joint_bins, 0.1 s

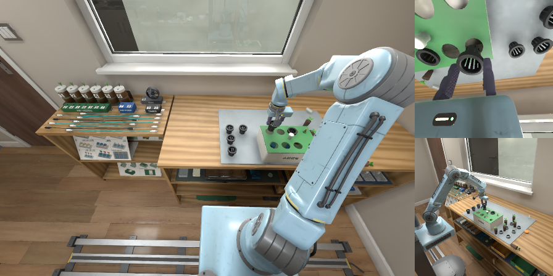R joints 33 34 29 102 -36 58 -12, 552 -110 172, 0 1 -100, -2 100 1, 46. Torso joints 496. Base. Camera 16 187 698, 63 2 -78, 3 -100 0

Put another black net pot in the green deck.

127 130 127 129 128 125 130 144 128 128 128 128
